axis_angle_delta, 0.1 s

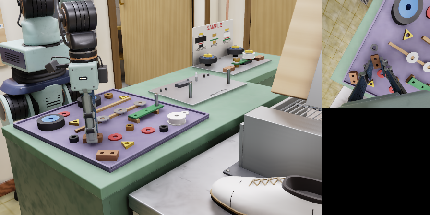R 590 -192 32, 0 0 -100, -76 64 0, 25. Base. Camera 1318 -659 417, -67 65 -36, 71 71 -4

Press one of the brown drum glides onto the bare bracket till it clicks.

position: 0.0 0.0 0.0; rotation: -0.26 -0.89 -0.37 0.1; gripper: 1.3
